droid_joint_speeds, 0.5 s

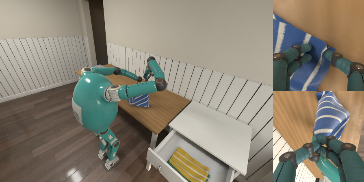R joints 97 71 -60 104 106 -84 -111, 469 -165 1158, 24 28 -93, -96 20 -19, 0, tips 0 -5 144, 12 5 146, -12 3 145. L joints 94 15 -107 42 -65 66 28, 560 29 816, -2 0 -100, 97 -24 -2, 25, tips 0 21 144, 12 -22 146, -12 -22 145. Torso joints 487. Base. Camera -396 -827 1666, 62 58 -52, 70 -71 5

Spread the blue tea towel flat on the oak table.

[0.00, 0.00, 0.00, 0.00, 0.00, 0.00, 0.00, 1.00, 0.000, 0.000, 0.000, 0.000, 0.000, 0.000, 0.000, 0.000, 0.000, 0.00, 0.00, 0.00, 0.01, 0.00, 0.00, 0.00, 0.91, 0.000, -0.030, -0.009, 0.000, 0.022, -0.006, 0.000, 0.022, -0.006, 0.000, 0.000, 0.000, 0.000]
